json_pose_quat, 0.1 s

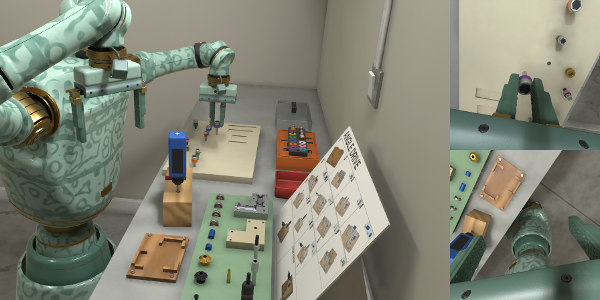R 378 -316 312, 1 0 -100, -53 -85 0, 110. L 408 261 130, 0 0 -100, -98 -17 0, 18. Base. Camera 807 -1031 631, -25 88 -40, 96 29 4
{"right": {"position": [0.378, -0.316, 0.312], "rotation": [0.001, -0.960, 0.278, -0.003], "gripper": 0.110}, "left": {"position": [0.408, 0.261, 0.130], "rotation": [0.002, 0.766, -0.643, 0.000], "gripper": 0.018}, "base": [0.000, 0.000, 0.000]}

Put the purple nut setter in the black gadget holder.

{"left": {"position": [0.461, 0.273, 0.136], "rotation": [-0.002, 0.766, -0.643, 0.002], "gripper": 0.000}}
